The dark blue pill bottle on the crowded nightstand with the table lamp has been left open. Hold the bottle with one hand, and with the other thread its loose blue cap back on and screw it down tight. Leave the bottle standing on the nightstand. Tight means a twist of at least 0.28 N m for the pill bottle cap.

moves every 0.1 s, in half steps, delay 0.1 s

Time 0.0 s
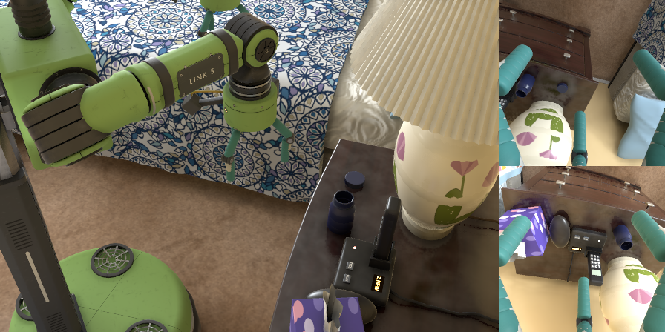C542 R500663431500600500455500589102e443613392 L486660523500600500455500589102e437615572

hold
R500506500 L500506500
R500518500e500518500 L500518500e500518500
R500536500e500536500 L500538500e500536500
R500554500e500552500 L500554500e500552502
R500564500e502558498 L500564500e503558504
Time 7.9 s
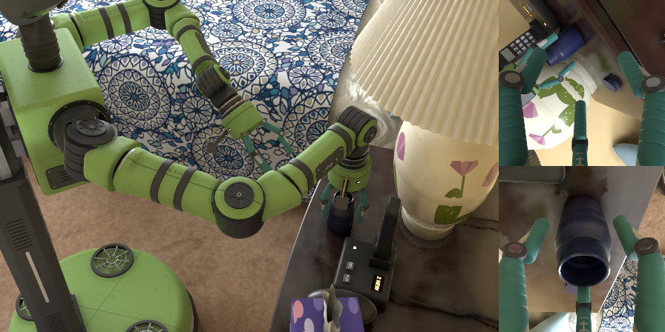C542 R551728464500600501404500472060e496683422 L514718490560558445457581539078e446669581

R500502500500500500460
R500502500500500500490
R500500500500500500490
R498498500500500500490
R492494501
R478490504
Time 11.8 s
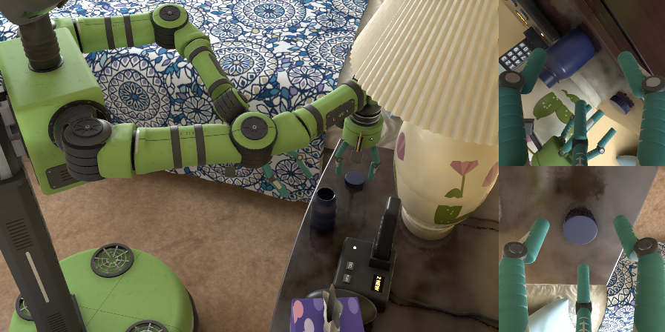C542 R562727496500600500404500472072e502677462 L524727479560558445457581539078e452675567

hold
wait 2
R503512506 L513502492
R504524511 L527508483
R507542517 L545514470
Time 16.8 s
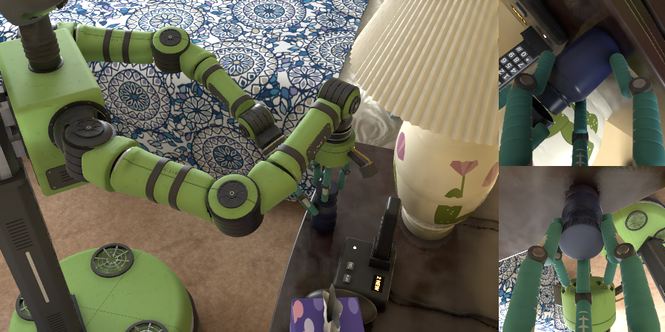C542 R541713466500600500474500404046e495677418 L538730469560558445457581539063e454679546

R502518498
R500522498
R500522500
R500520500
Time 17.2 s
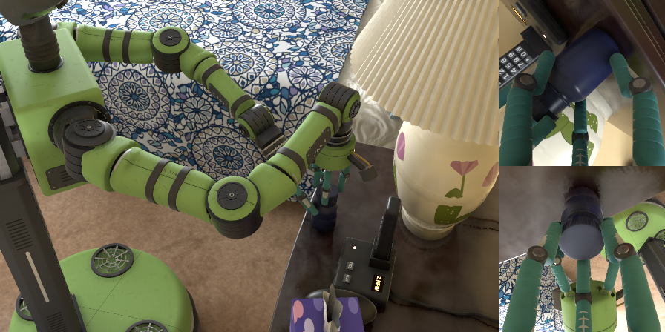C542 R541715466500600501473500404046e494678418 L538730469560558445458581540063e454679546

hold
R502504500500500498500
hold
hold
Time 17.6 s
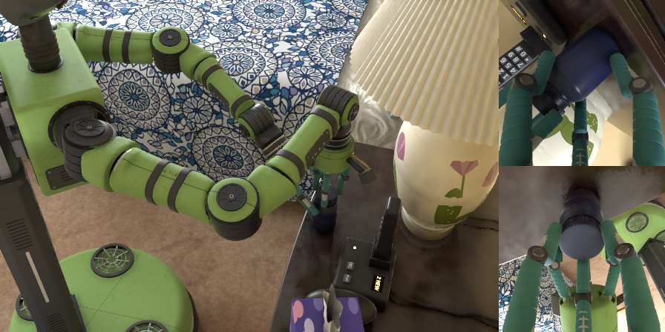C542 R541717466500600500474500404046e494679418 L538730469560558445457581539063e454679546

hold
R502504500500542500500e500494498
R502504500500584500500
R502504500500618500500
R502504500500628500500
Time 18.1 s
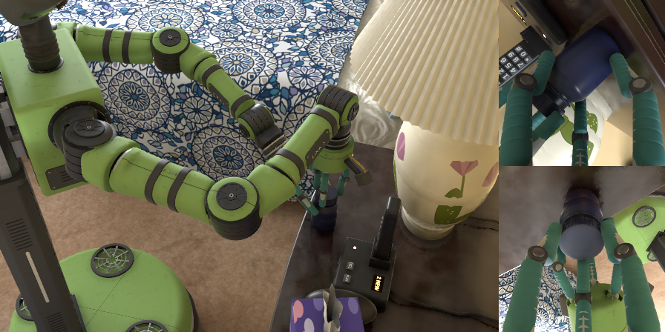C542 R541717466500600500449500414046e494678418 L538730469560558445457581539063e454679546

R502504500500632500500
R502504500500632500500
R502504500500632500500
R502504500500632500500
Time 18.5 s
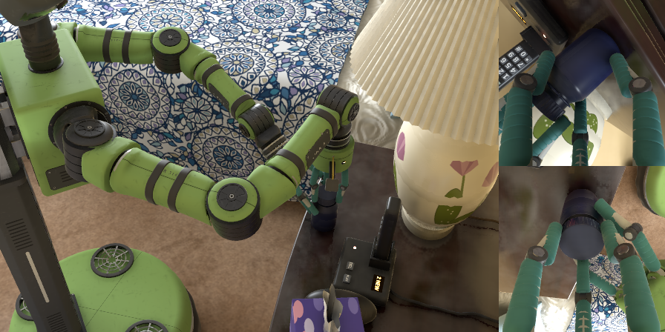C542 R541717466500600500404500473046e494679418 L538730469560558445457581540063e454679546

R502504498500632500500e500502500
R502504498500632500500
R502504498500632500500
R502504500500632498500
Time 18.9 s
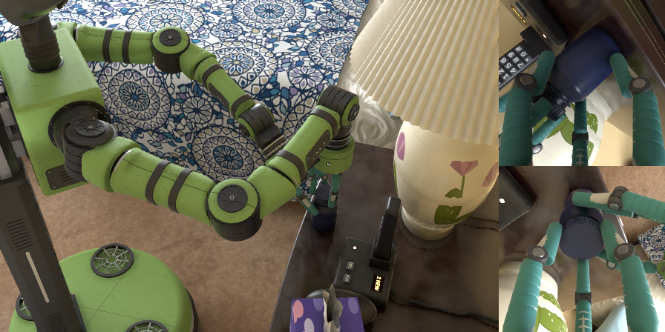C542 R541717466500600500407500538046e494680418 L538730469560558445457581540063e454679546

R502504500500632500500e497500496
R502504500500632500500
R502504500500632500500
R502504500500632500500
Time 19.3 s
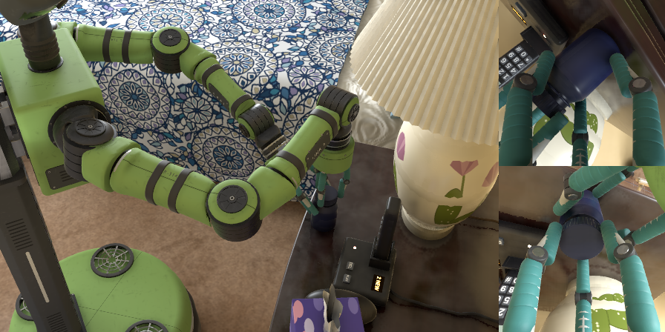C542 R541717466500600500467500595046e494680418 L538730469560558445457581540063e454679546

R500504500500632500500
R500504500500632500500
R500504500500632500500
R502504500500632500500e500500500
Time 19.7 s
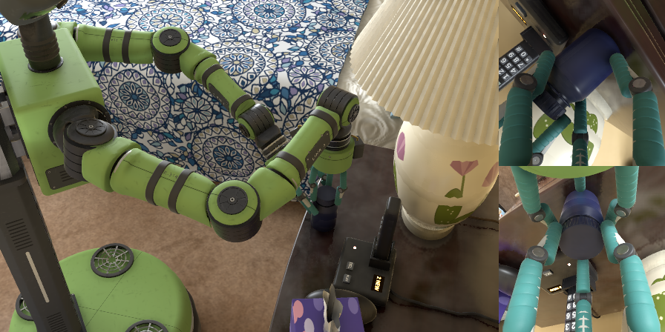C542 R541718466500600500533500594046e494681418 L538730469560558445457581540063e454679546

R502504500500632500500
R502504500500632500500
R500504500500626500500
R500504500500618500500
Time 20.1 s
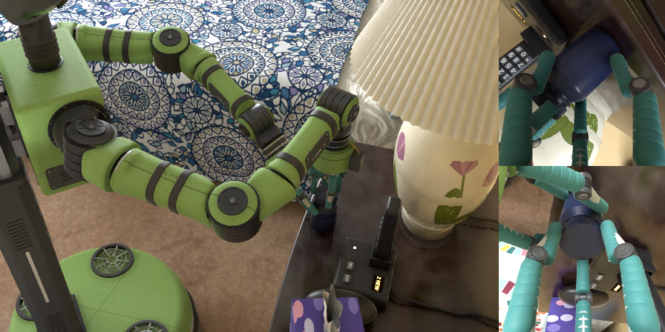C542 R541718466500600500589500546046e494681418 L538730469560558445457581540063e454679546

R502504500500598500500
R502504500500578500500
R502504502500552500500
hold
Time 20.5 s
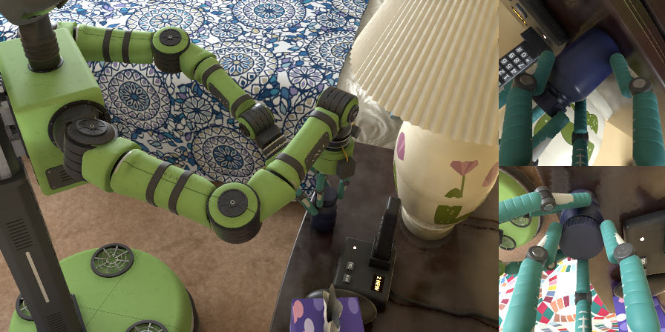C542 R541718466500600500599500489046e494682418 L538730469559558445457581540063e454679546

hold
hold
hold
R504504499500504500516 L502500498500498500514
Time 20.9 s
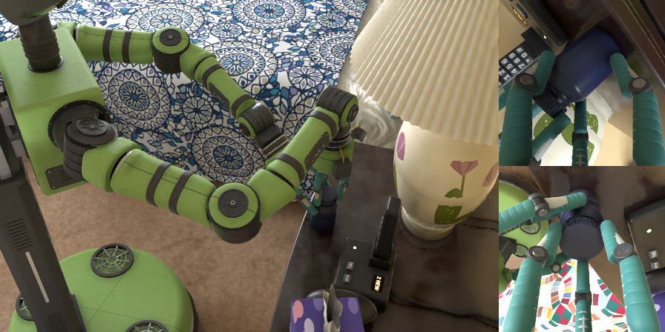C542 R541718466500600500598500479045e494682419 L538730469559558444458581540063e454679547

hold
R502502500500504500500
hold
R498496500 L500500502
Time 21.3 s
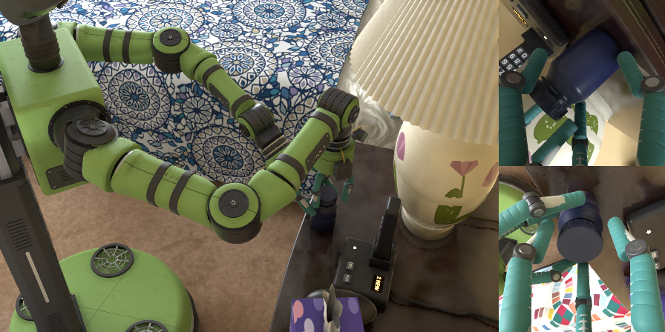C542 R541718466500600500597500477062e494682419 L538730468559558444457581540077e454679546

R500488500 L494500509
R497476496500500500508e499484496 L483498517
R484466489e493472481 L469494532
R463464474500500500515e478470457 L457492542500500500507
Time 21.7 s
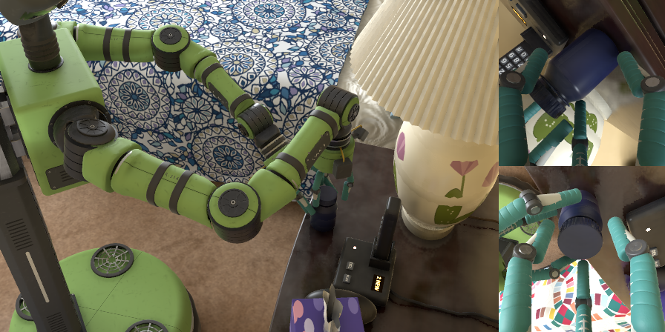C542 R541717466500600500597500477063e494682419 L537730470560558445457581540077e455678548

R434478451 L441486555
R411496432500500500504 L428480565500500500510
R404512426 L419474573
R409518431 L419472573
